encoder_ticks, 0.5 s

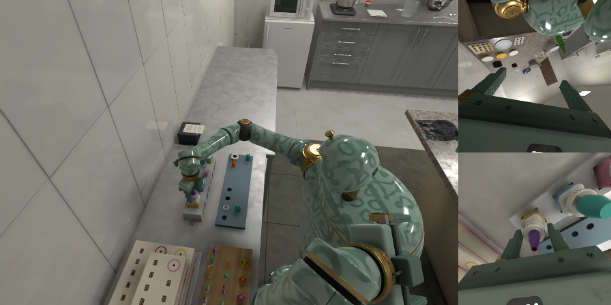R joints 99 47 -85 90 -130 115 40, 556 -280 940, 0 0 -100, -59 -81 0, 51. L joints 118 4 9 83 -132 -144 32, 183 264 1436, -84 -25 -48, -5 -84 54, 110. Torso joints 258. Base. Camera 483 421 1846, -8 -72 -69, -99 11 0
3176,2585,1082,3067,571,3354,2504,51,3385,2099,2145,2996,550,406,2409,110,258,0,0,2048

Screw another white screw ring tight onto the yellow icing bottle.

3239,2587,994,3067,649,3292,1874,51,3385,2099,2145,2996,550,406,2409,110,258,0,0,2048
